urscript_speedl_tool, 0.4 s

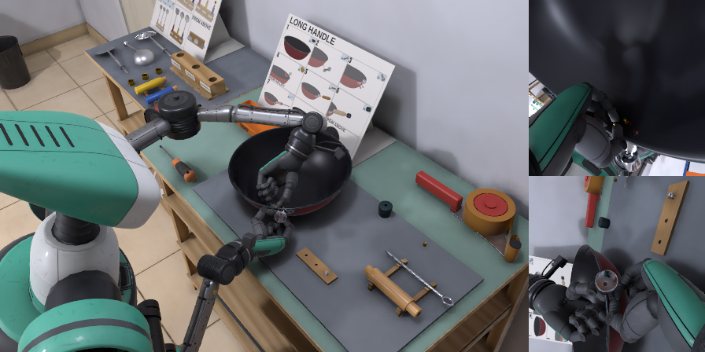R -44 871 813, 15 -8 99, 82 57 -7, 0, tips 19 36 107, 20 55 108, 7 45 63, -11 43 56, -22 42 51. L -45 867 813, -25 37 -89, 63 -64 -44, 0, tips 18 -35 106, 19 -55 107, 7 -43 71, -10 -40 63, -21 -39 56. Base. Camera 952, -5 68 73, 100 8 0

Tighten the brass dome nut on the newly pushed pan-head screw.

speedl(in_tool([0.000, 0.000, 0.000, 0.00, 0.00, 0.00]), a=5) # right
rq_move(254) # right
set_thumb([-0.001, -0.004, 0.002]) # right
set_index([-0.001, 0.003, 0.000]) # right
set_middle([0.000, 0.000, 0.000]) # right
set_ring([0.000, 0.000, 0.000]) # right
set_little([0.000, 0.000, 0.000]) # right
speedl(in_tool([0.003, -0.005, -0.002, 0.00, 0.00, 0.86]), a=5) # left
rq_move(255) # left
set_thumb([-0.001, 0.009, 0.005]) # left
set_index([-0.001, -0.009, 0.007]) # left
set_middle([0.000, 0.000, -0.010]) # left
set_ring([0.000, 0.000, -0.007]) # left
set_little([-0.001, -0.001, -0.006]) # left
set_base([0.000, 0.000, 0.000])
